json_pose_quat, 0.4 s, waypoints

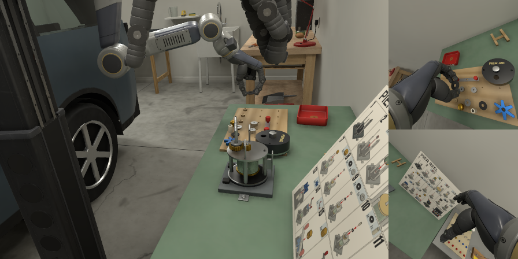R 369 -393 1248, 0 0 -100, 100 0 0, 96, tips 15 -12 123, 21 106 124, 4 106 125, -13 107 122, -28 104 102. L 473 248 1005, 2 1 -100, -95 -30 -2, 21, tips 15 -28 125, 24 -64 125, 7 -66 125, -10 -41 62, -22 -40 56. Base. Camera 387 -644 1288, -11 90 -42, 99 8 -8
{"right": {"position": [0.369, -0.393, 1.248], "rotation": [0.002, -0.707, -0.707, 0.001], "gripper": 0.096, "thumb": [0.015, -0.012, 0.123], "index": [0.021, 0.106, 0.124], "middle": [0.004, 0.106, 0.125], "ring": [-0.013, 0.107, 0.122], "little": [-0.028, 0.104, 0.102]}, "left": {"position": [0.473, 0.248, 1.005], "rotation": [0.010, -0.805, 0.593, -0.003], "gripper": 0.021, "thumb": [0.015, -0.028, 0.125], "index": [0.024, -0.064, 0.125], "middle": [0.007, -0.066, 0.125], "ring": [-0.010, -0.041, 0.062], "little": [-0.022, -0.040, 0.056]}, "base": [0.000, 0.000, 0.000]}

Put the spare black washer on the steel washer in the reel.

{"left": {"position": [0.456, 0.108, 1.051], "rotation": [0.008, -0.664, 0.747, -0.005], "gripper": 0.006, "thumb": [0.015, -0.031, 0.124], "middle": [0.007, -0.064, 0.125], "little": [-0.021, -0.040, 0.056]}}
